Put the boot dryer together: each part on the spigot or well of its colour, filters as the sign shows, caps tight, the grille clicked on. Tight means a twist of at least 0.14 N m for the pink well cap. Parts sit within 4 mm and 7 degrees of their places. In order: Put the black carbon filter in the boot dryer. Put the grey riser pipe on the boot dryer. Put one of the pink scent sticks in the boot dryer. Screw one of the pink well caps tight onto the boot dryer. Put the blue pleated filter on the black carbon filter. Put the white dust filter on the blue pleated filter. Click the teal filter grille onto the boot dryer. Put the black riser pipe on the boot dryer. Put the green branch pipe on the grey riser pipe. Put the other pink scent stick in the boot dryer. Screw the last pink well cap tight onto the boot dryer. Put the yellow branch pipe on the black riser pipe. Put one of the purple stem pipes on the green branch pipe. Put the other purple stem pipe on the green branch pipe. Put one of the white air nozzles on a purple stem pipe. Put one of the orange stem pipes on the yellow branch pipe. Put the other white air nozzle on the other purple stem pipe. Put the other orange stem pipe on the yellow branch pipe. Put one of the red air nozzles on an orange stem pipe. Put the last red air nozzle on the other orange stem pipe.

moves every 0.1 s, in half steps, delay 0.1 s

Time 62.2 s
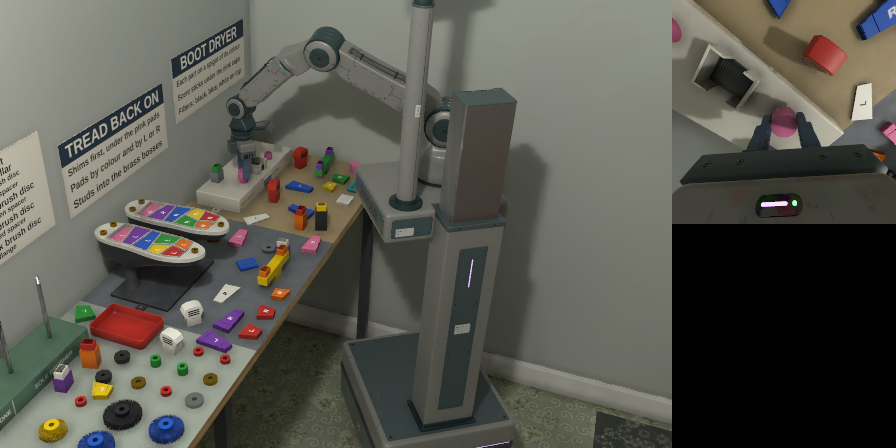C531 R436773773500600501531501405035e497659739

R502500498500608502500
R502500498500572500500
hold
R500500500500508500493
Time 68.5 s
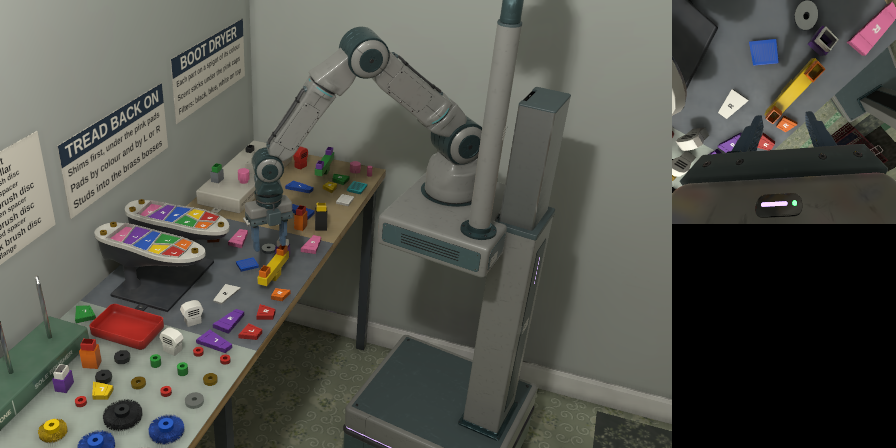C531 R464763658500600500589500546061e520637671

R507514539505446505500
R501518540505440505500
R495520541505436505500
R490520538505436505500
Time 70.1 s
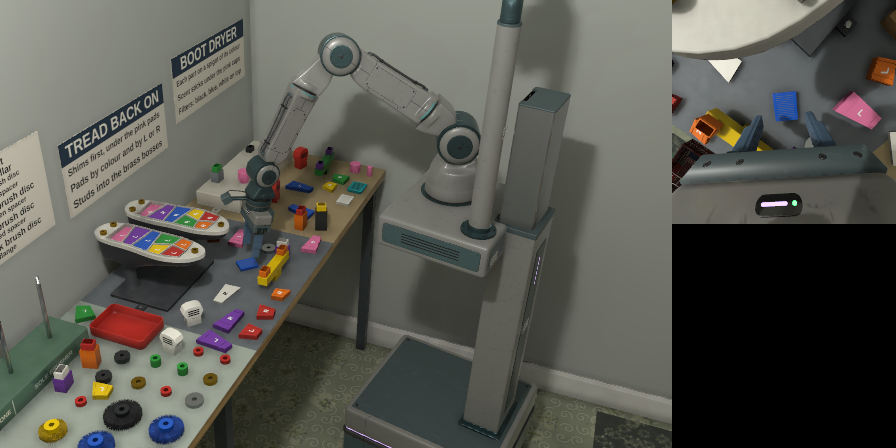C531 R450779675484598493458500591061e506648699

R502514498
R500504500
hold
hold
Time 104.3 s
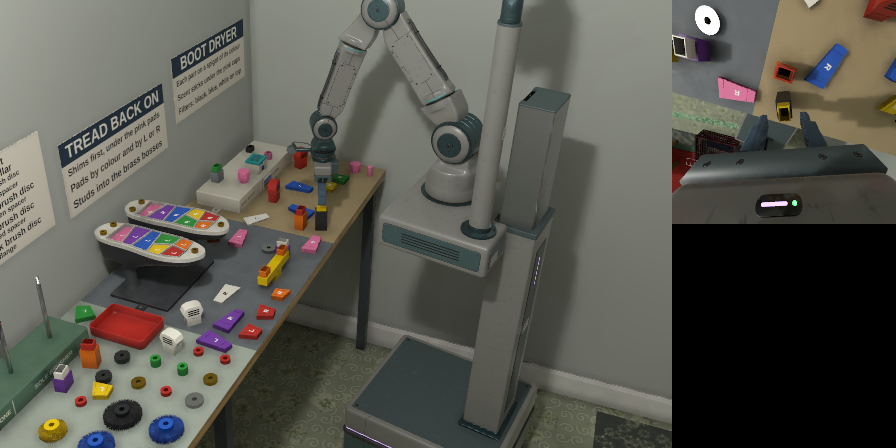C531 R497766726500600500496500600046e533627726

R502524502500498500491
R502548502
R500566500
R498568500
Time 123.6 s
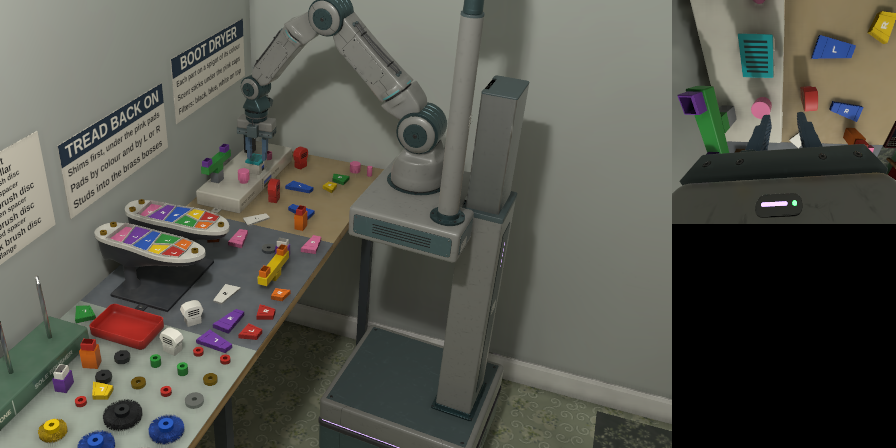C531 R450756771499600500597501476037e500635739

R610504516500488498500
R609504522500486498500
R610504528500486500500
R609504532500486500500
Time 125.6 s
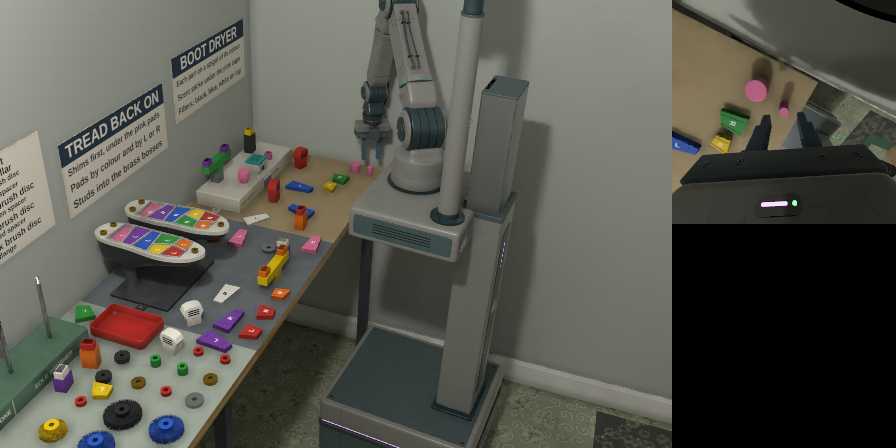C531 R537776812500600500599500516037e547635778

R500512500
hold
hold
hold
R500516498500500500491
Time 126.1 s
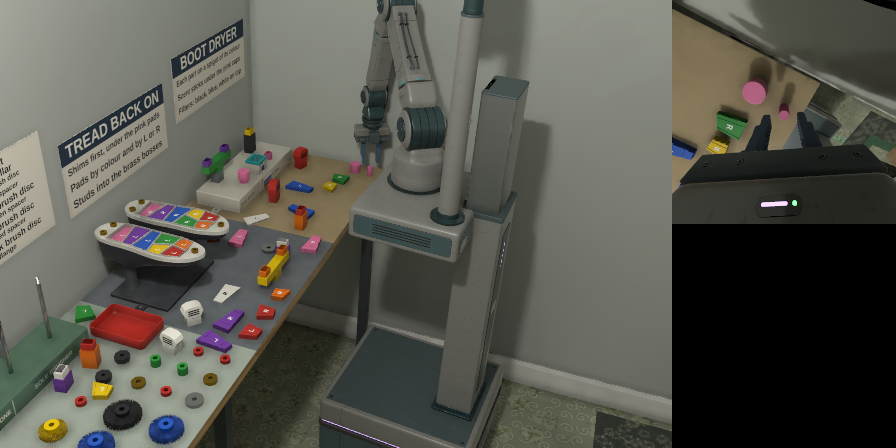C531 R537778812500600500599500516037e546638780

R500530498
R500536498
R500530500
R500518500
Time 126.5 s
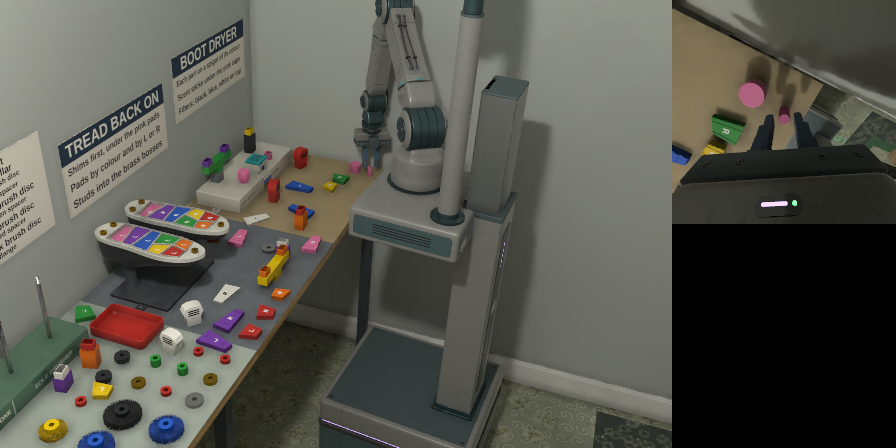C531 R537783811500600500599500516028e545641783

hold
hold
R500498500500500502485
hold
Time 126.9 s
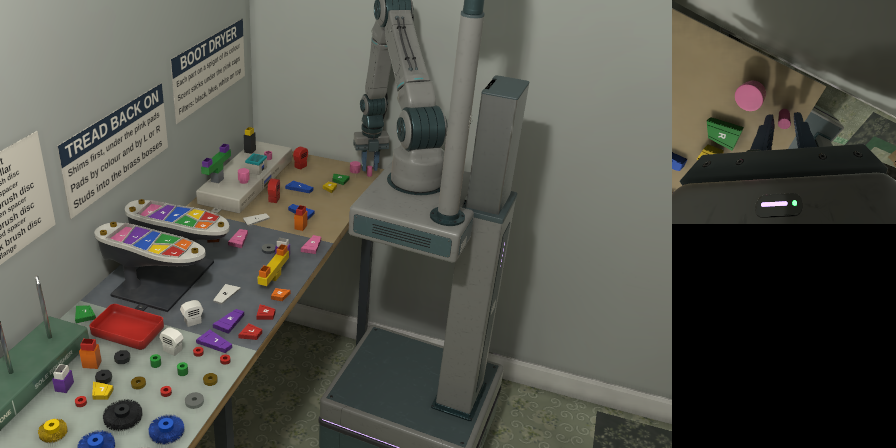C531 R537785812500600500599500516028e545643785

R502500500
hold
hold
R500500500500500498495
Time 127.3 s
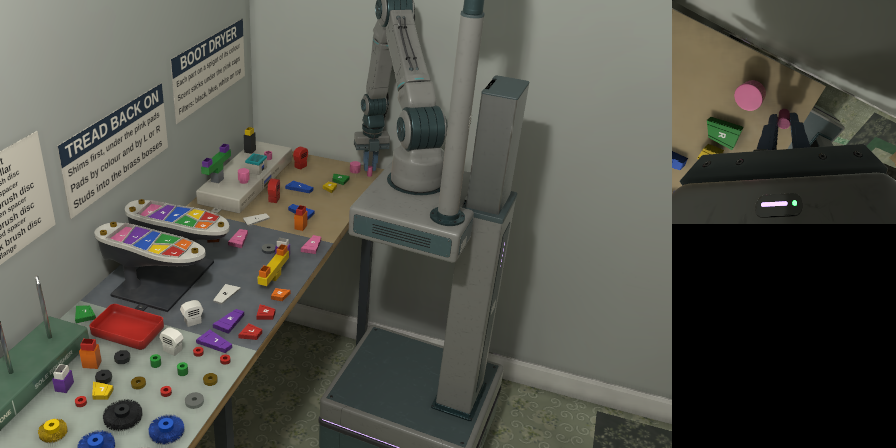C531 R537785811500600500599500516017e546643785

hold
hold
hold
R500478500
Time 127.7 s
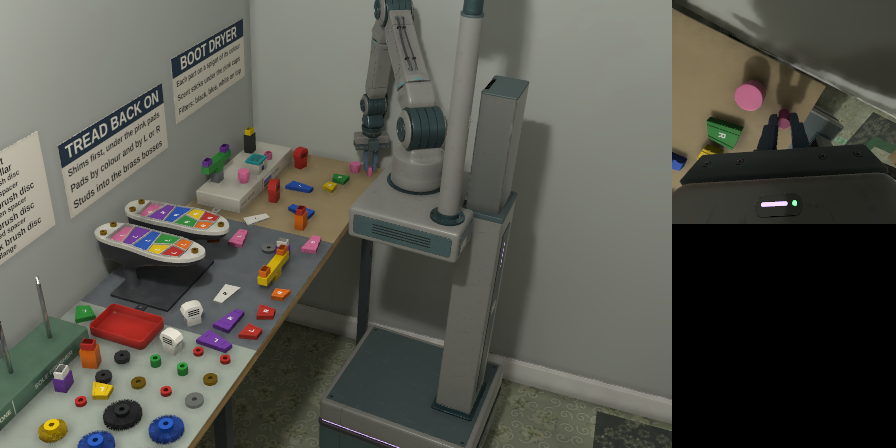C531 R537785812500600500599500516017e545643785

R498456498
R484438501
R466436502
R438446503e484470464
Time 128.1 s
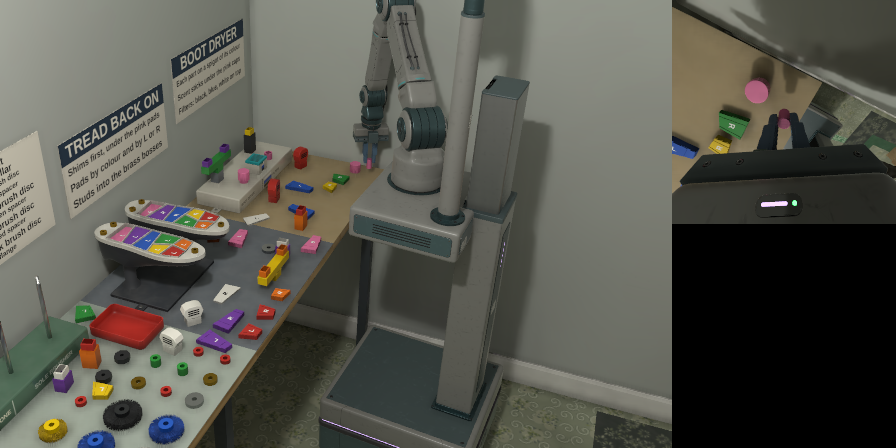C531 R535776812500600500599500516017e545637780

R413458503e467484471
R397470503e452496478
R393478502e444502481
R393482502e442508483
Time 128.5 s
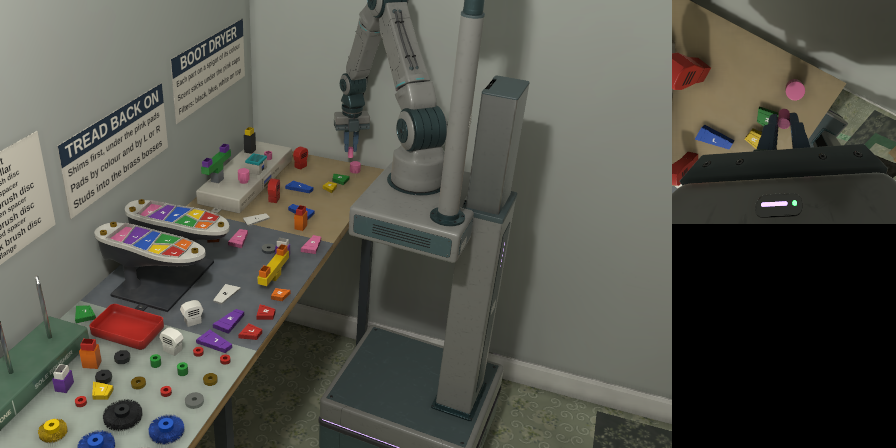C531 R517768812501600500599499516017e539633773

R393482504498500502500e445512485
R393484504e447514487
R393484502e449516488
R393482502e449518488
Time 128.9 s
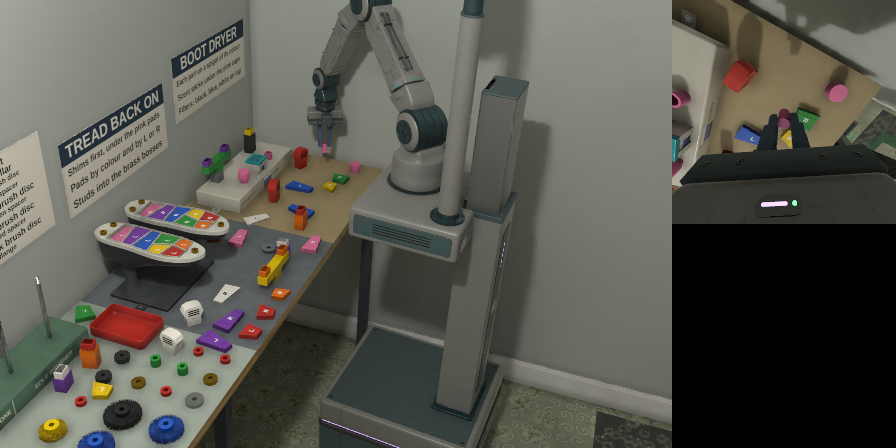C531 R496764813500600500599500516017e528635770

R393482502e451522488
R393480504e452526490
R393480504e452528492
R393480504
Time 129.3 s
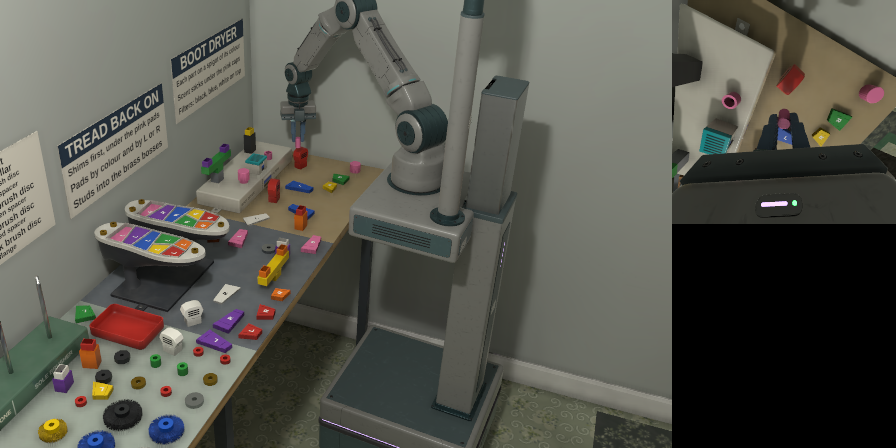C531 R474760814500600500599500516017e517640768

R399484503
R415492502
R434502503
R462518502
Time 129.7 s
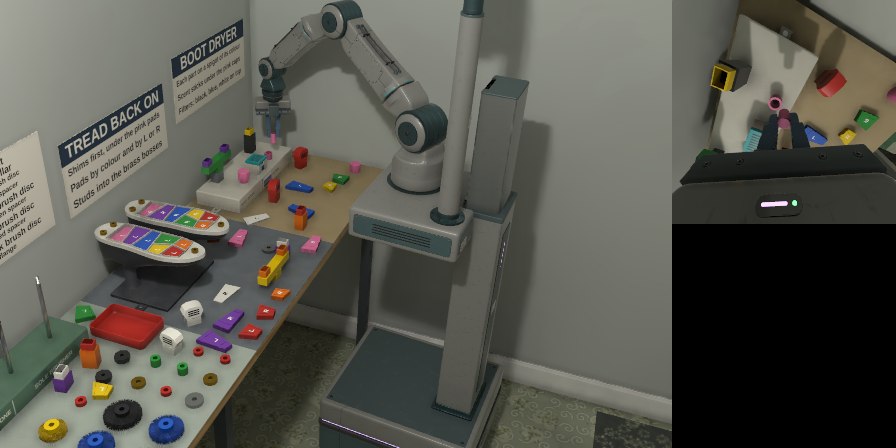C531 R455758814500600500599500516017e508646766

R486528500
R500528500
R502518500
R502510500
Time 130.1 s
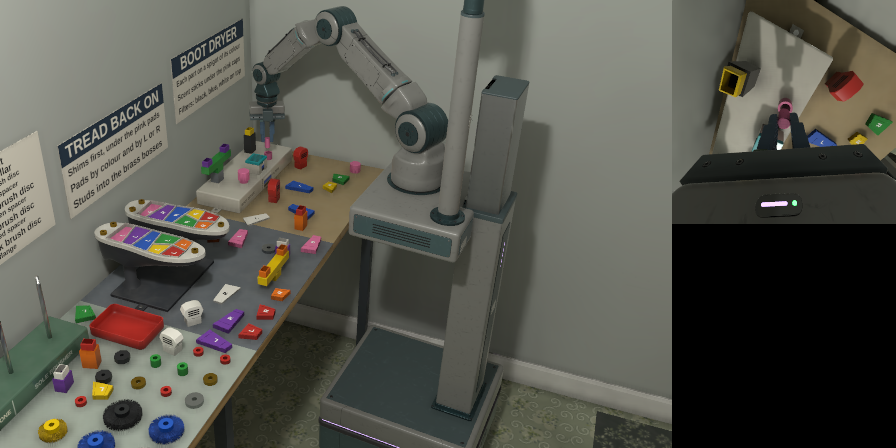C531 R451763815500600500599500516017e504651767

R502506500
hold
hold
hold
R502508500502500500500
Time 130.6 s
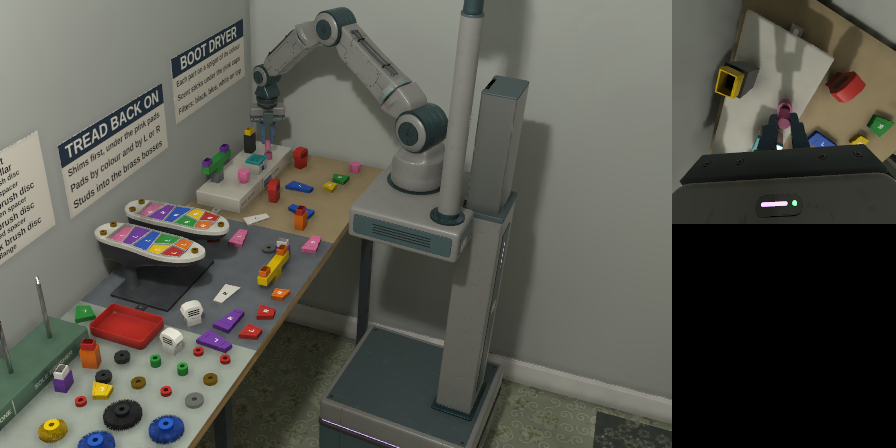C531 R451764815500600500599501516017e504652768

R504516501
R504518499502500500500
R500514502
R500512500
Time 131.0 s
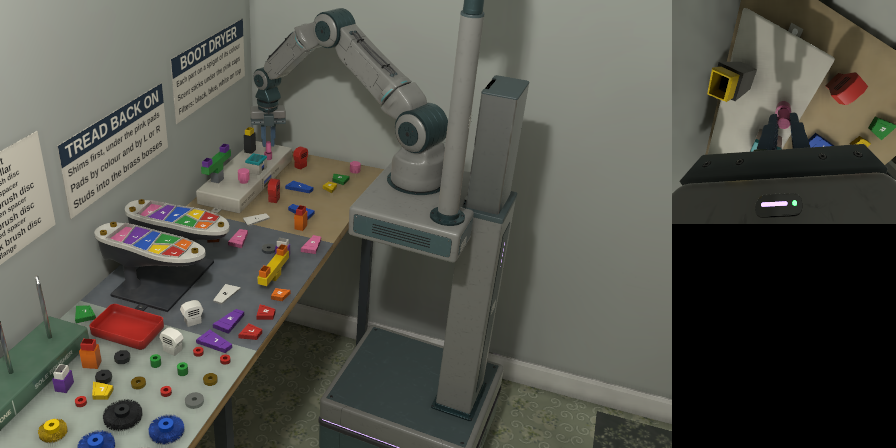C531 R452767815500600501599500516017e503653768

R500516500
R502522500
R500524500
R500522500
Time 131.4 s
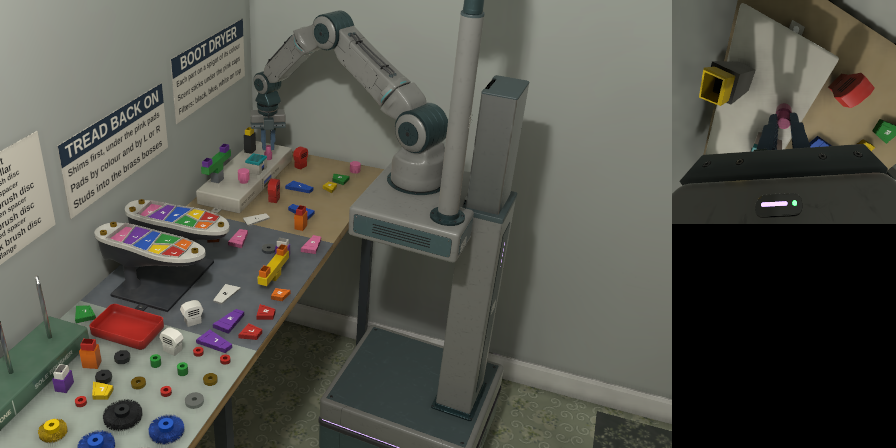C531 R452770815499600501599500516017e502655768

R500518500
R500510500
R500506500
hold
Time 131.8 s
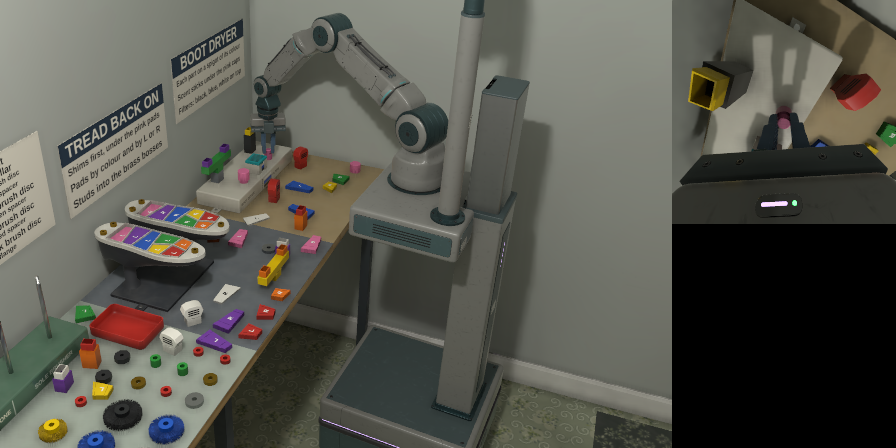C531 R452773815500600501599500516017e501657769

hold
R500506500500500500514
hold
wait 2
R502486500500498500500
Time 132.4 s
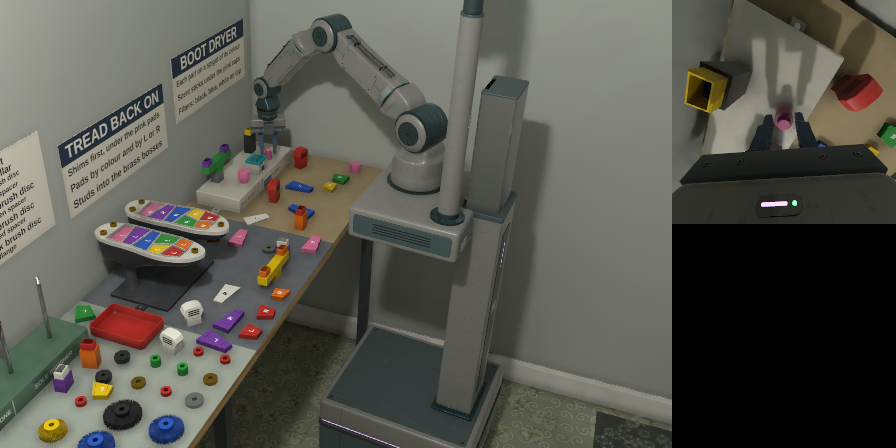C531 R452774815500600501599500516031e501657769

R504466499500496500500
R523454502502488500524
R555456503502478498500
R588472505500468498500
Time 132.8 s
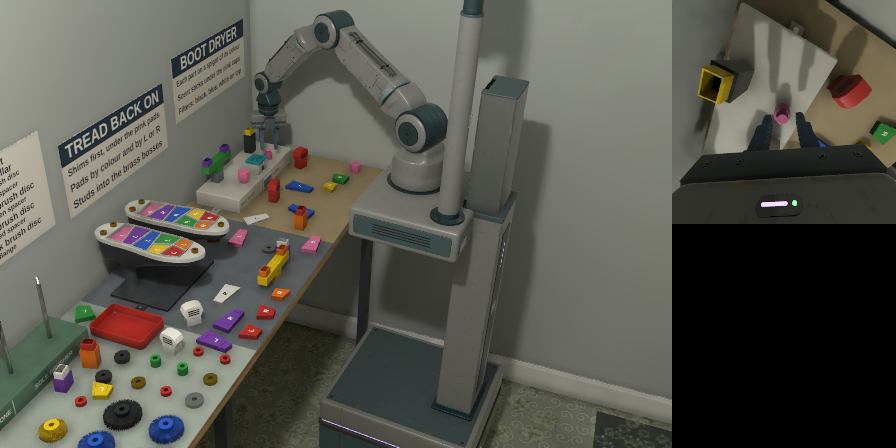C531 R454768815500600501598500520048e503653768

R609484508500462498500
R617494508500456498500
R619498508501452496500
R619502508501450496500
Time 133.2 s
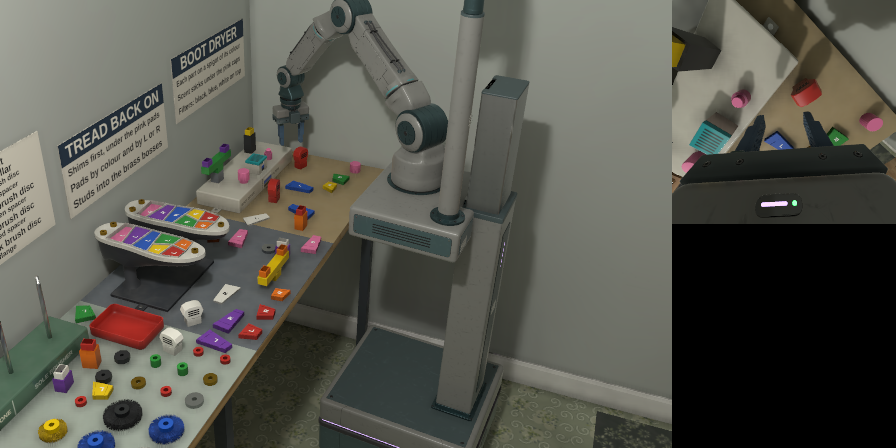C531 R474764816501600502590498544055e516643770

R619502508501450496500e576472517
R619504506502450498500
R619506508502452498500
R617514508502454498500
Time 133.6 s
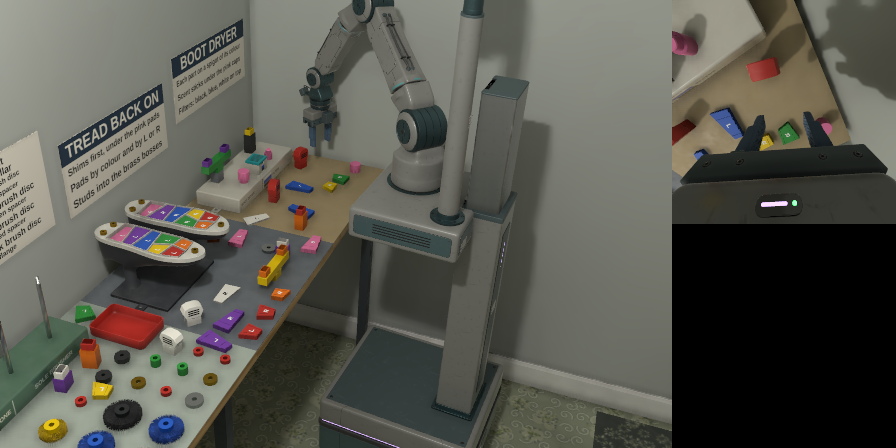C531 R498765817502600504569496572055e531637774

R613522507502456498500
R596536506502462498500
R566550505502470498500
R533554502502480498500
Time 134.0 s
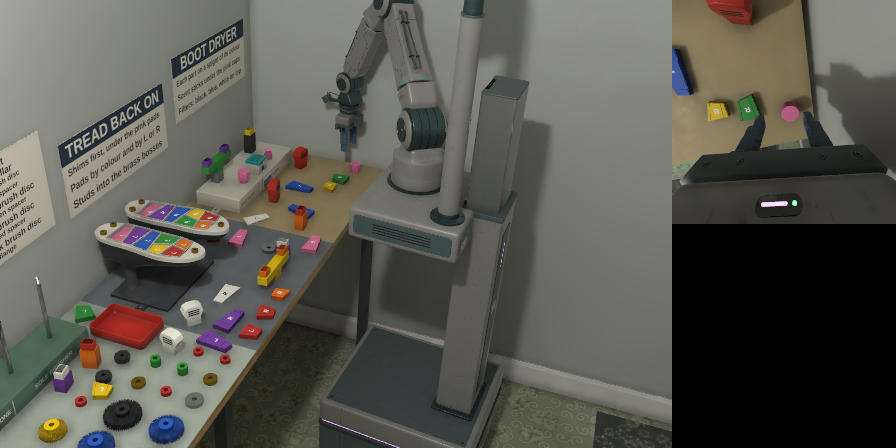C531 R521769819502600505544494590055e545635778

R513546502
R502530500
R500518500
hold
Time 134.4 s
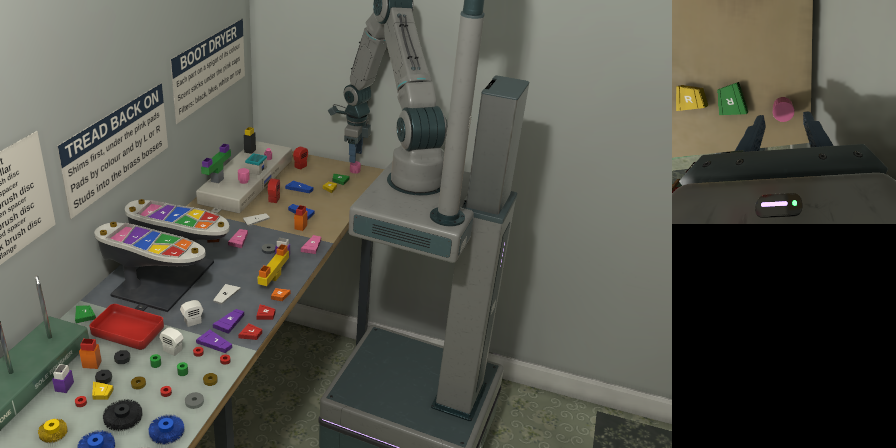C531 R525778819503600506535493593055e544641782

R500502500
hold
hold
R500518500
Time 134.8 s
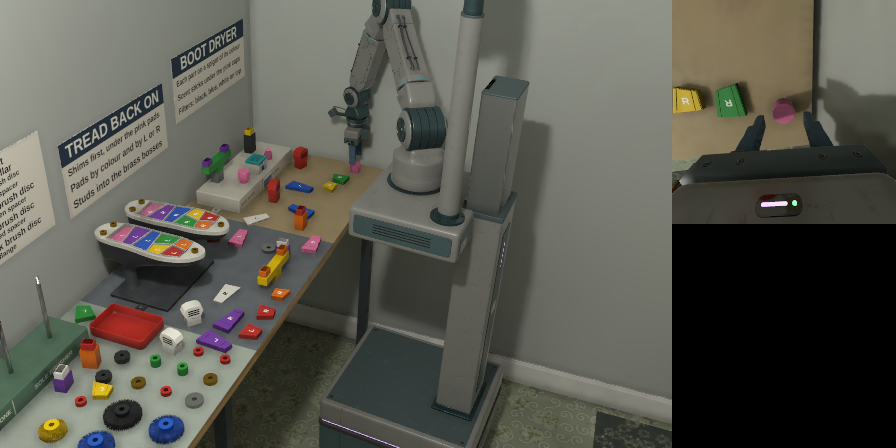C531 R525779819503600506535493593055e543641783

R500536502
R500542502
R501534504
R502520502
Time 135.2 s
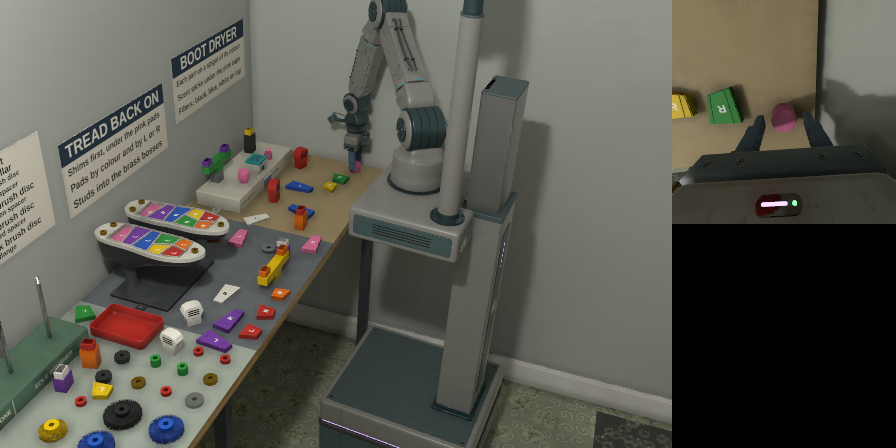C531 R525786819503600506535493593055e541646786

R500508500
R498502500
R498500500500500500475
R500500500
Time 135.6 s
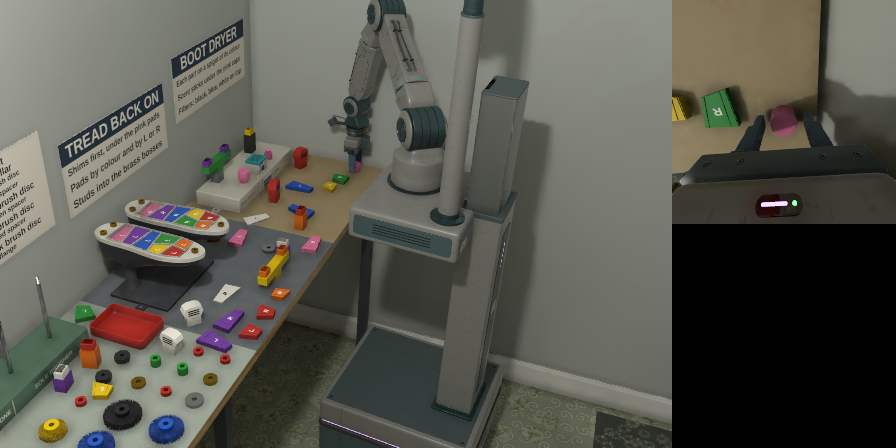C531 R525788820503600506535493593054e540648787

hold
hold
hold
R500500500500500500493
R500500500500500500504
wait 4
R500480500
R498460498500496500500
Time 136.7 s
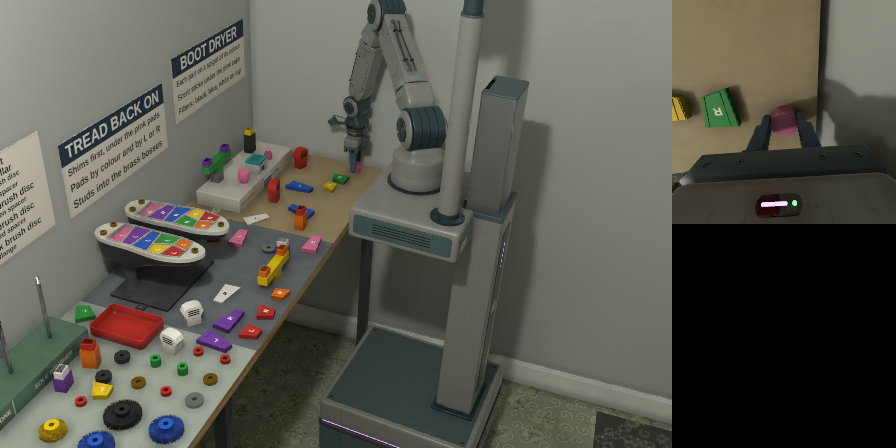C531 R525787820503600506535493593036e540648787

R490452488500484500500
R481460475500470500500
R465470461500454500500
R456478455498442500500
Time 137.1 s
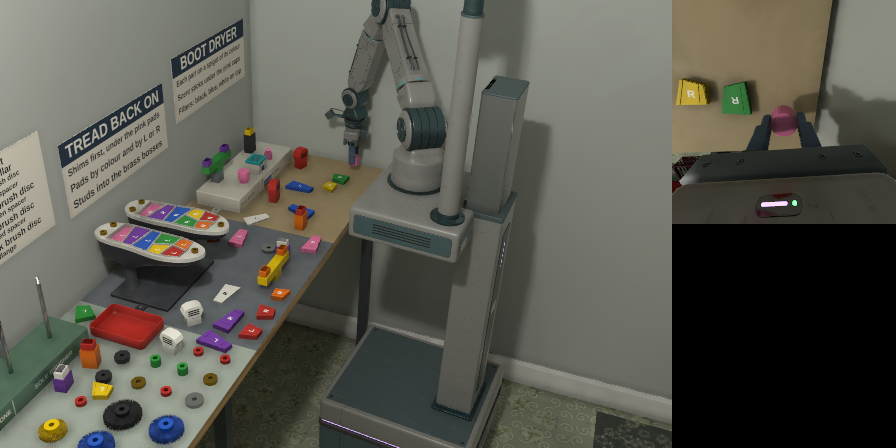C531 R523779816502600507522493597036e543641782

R448482454498434500500
R446482458498434500500
R445482465498434500500
R446484469498434500500
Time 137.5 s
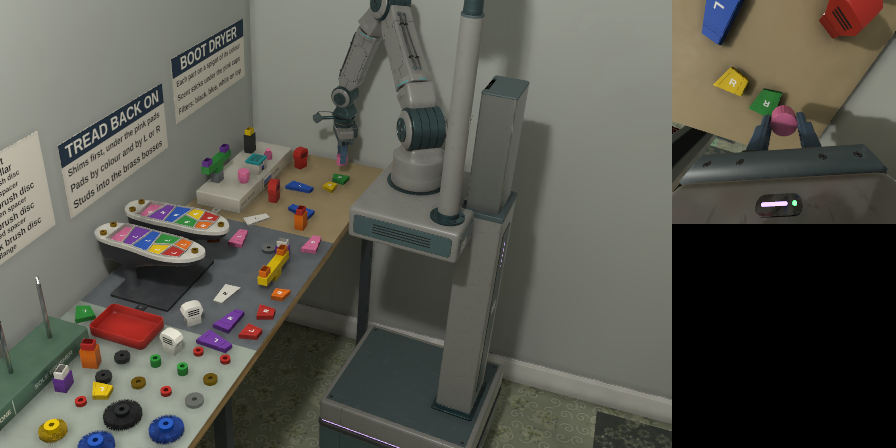C531 R512775807499600506477494597036e542637779

R447484473498434500500
R445484475498434500500
R444482479498434500500
R445482485500434500500
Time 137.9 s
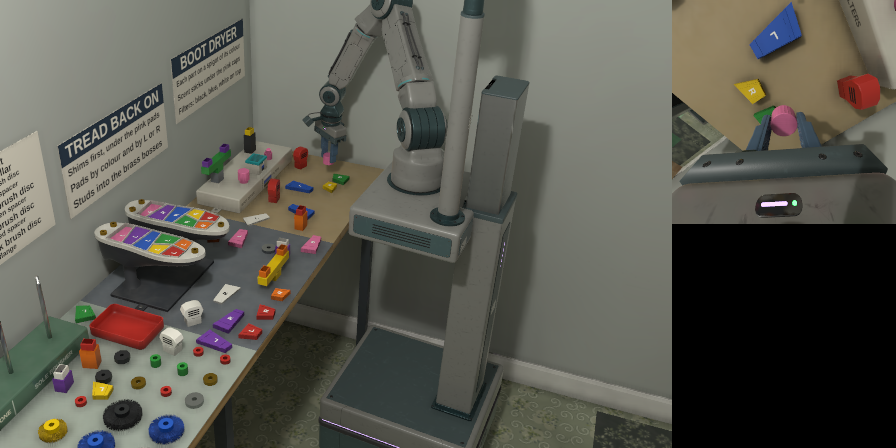C531 R501771802497600503435496576036e542637779

R445482489500434500500e507516517
R444482491500434498500e506520521
R444482495500436498500
R443482500500436500500
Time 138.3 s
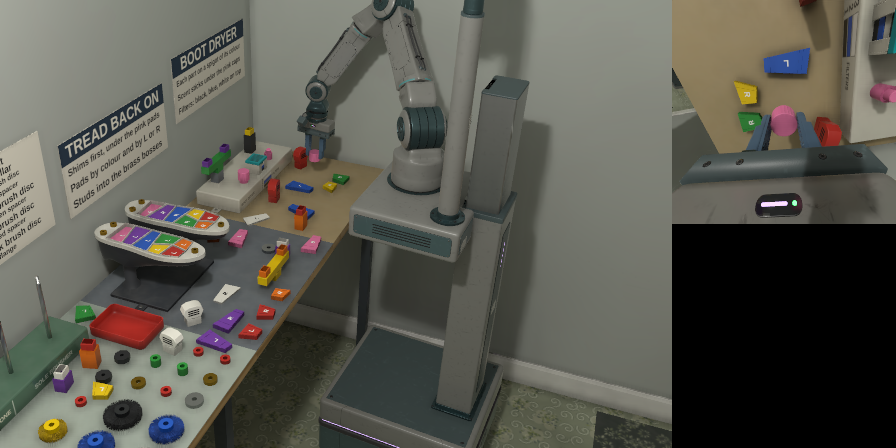C531 R489768800497600502408497538036e544640782

R443482502500434500500
R444480506500434500500
R445482509500434498500
R445482511500434498500
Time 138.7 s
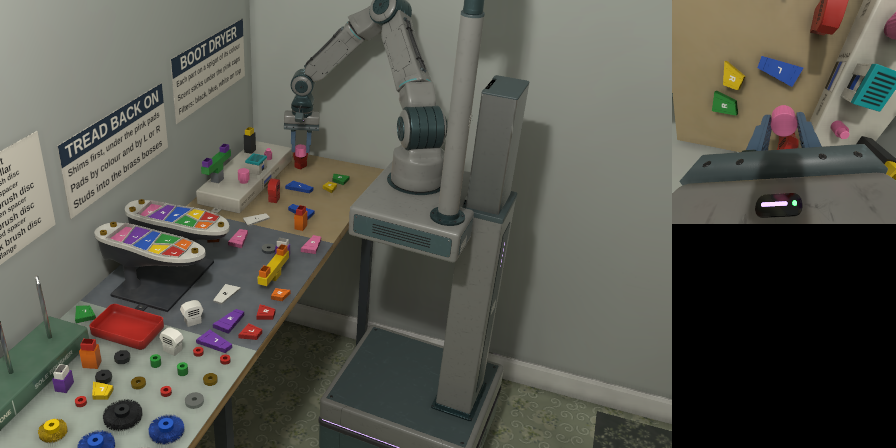C531 R478764800498600500400498493036e543645786

R444480516500434500500
R443480520500434500500
R444480526502434500500
R442482530502434500500
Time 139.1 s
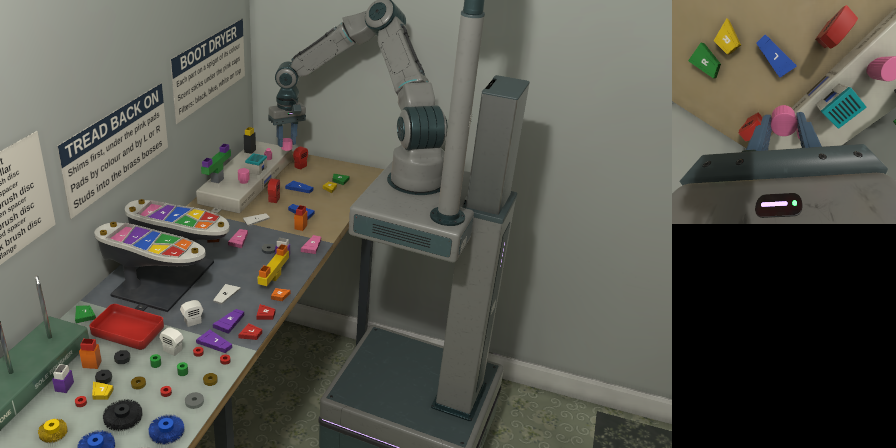C531 R466760804499600499414499448036e540652790

R445482536502436500500
R448486539502438500500
R456496538502446500500
R467506530500458500500e478544512
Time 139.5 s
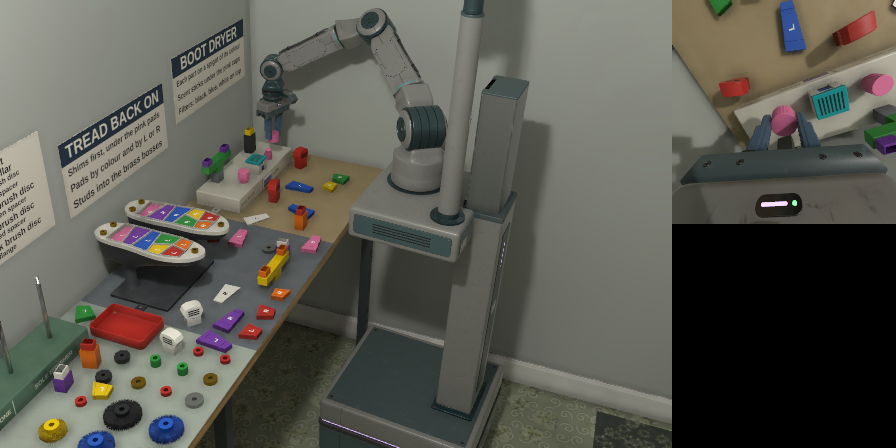C531 R455757812500600500445500417036e534661793

R483520517500478500500e488536510
R493528507500492502500
R498526500
R500520498
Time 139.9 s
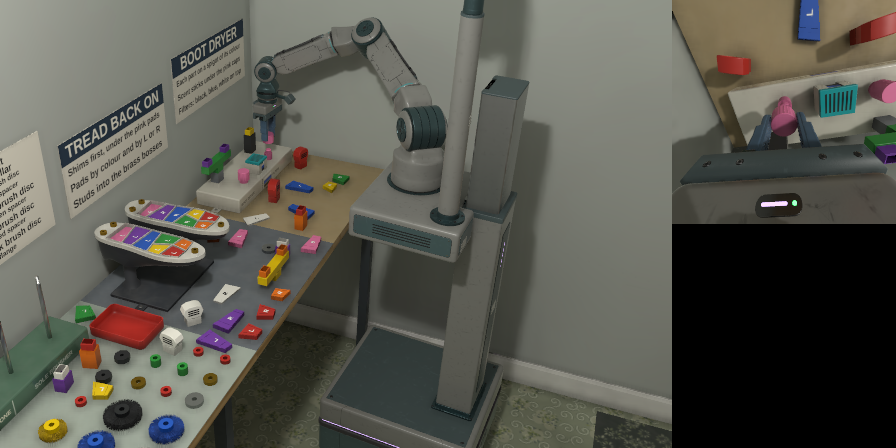C531 R452761815500600499458499409036e531668795

R500512500
hold
hold
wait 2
R502512498498500502500
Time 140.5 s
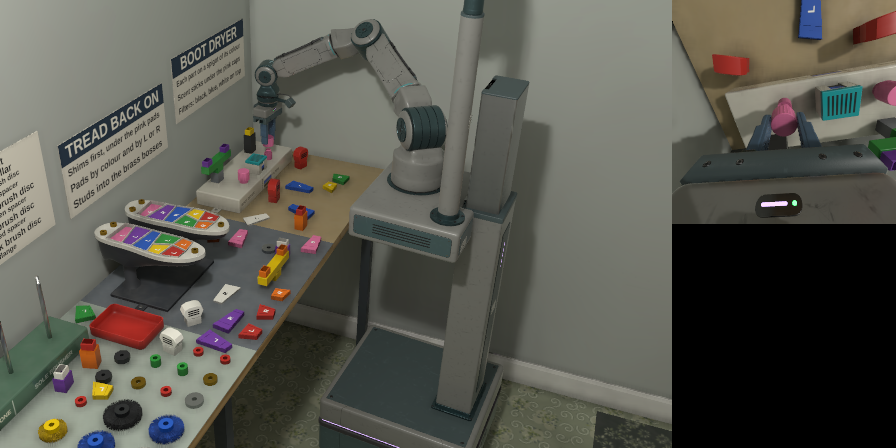C531 R452763815500600500458499409036e530669795

R501520496497500507500
R502520498
R500514498
R500516500
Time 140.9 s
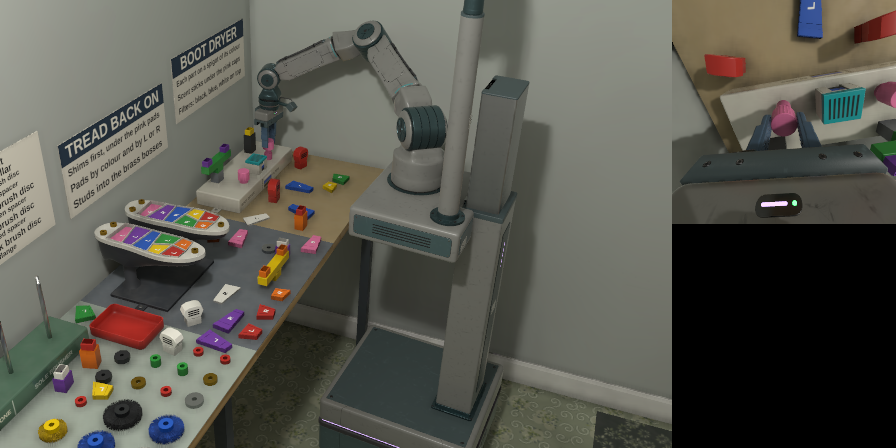C531 R452766814497600498458497409036e531671796

R500520500
R500522500
R500520500
R500518500
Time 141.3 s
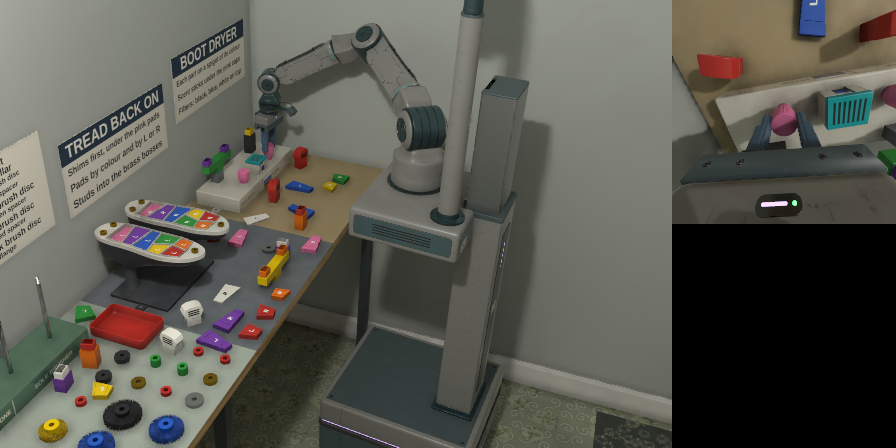C531 R452770814497600498458497409036e531673797

R500516500
hold
hold
R502512500500500500512
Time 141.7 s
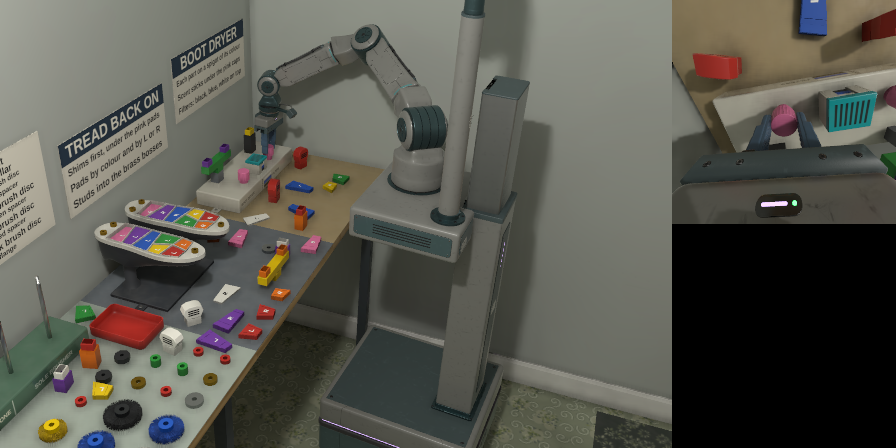C531 R452771814496600499458497409035e530674797

hold
R500508500
hold
R500494500500508500500
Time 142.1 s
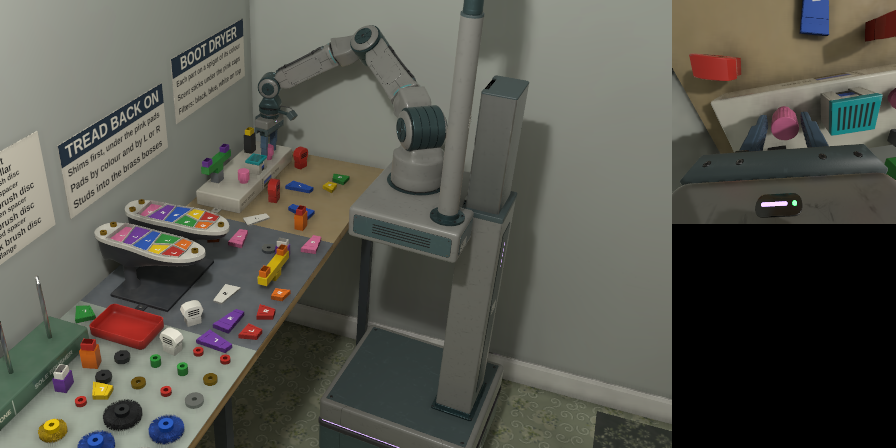C531 R452773814496600499458497409047e530674797

R500492500500522498500
R500492500500536498500
R498494500500548498500
R500498500500558498500e495492495
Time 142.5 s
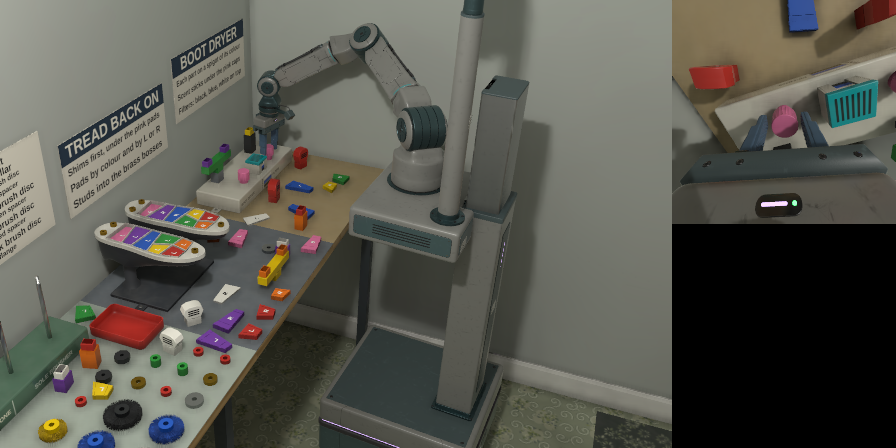C531 R452772814497600499442497418047e529673796

R500498502500562498500
R500498500498564498500
R498498500500566498500
R500500500500566498500
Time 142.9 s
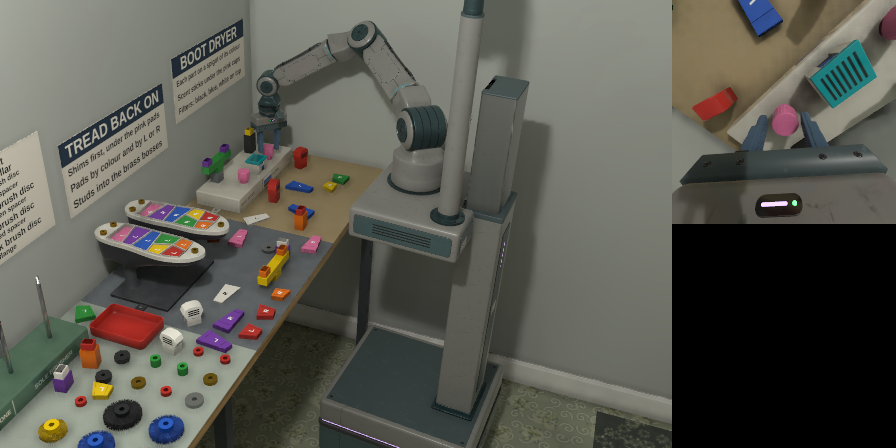C531 R452771814498600499413498451047e528670795

R500498500500566498500
R500496500500566498500
R500498500500566498500
R500498500500562498500
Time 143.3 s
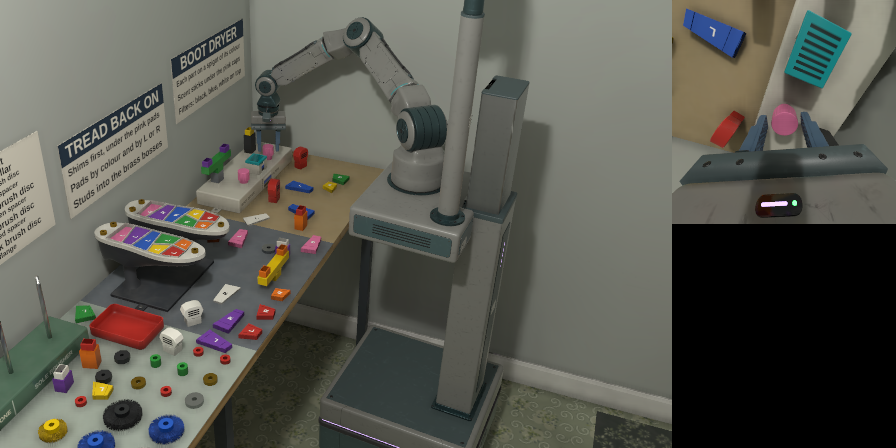C531 R452771814499600500400499496047e525667792

R500498500498558498500
R500498500498550498500
R500500500500542498500
R500498500500504500500
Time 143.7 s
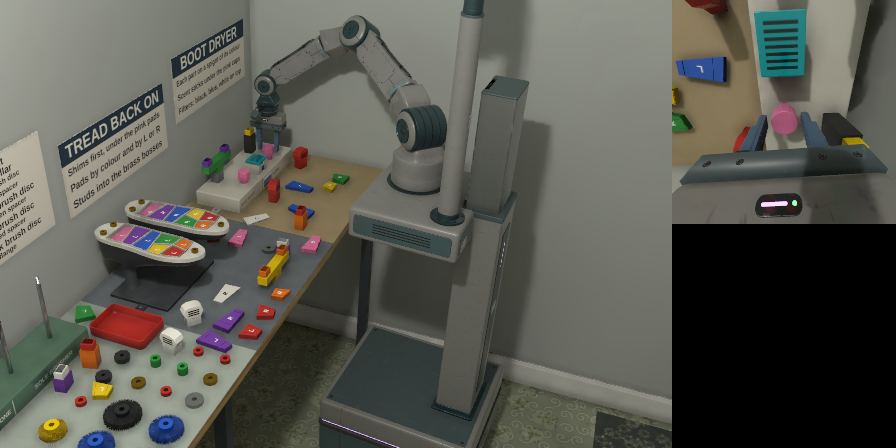C531 R452771814500600499406500534047e522665789

R500498500500448500500e512512512
R502500500500406500500
R500502500500392500500
R500500500500390502500
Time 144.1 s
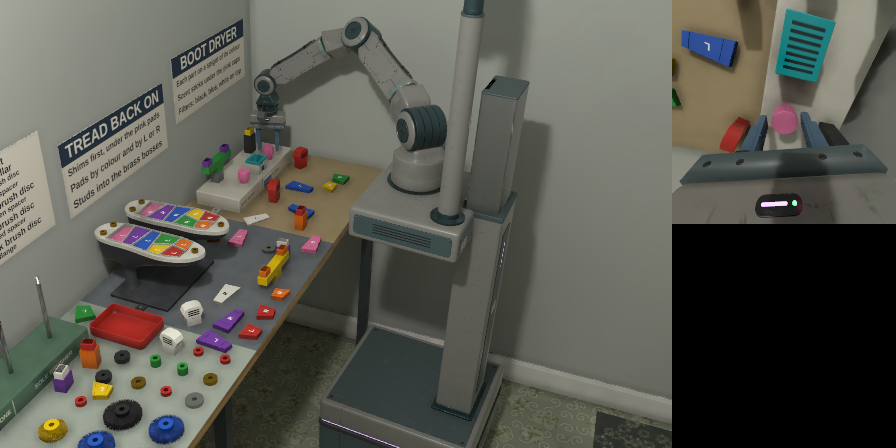C531 R452771814500600500400500496047e523666791

R500498500500390502500
R500500502500412502482e517520515
R500500500500454500500
R500500500500486500500
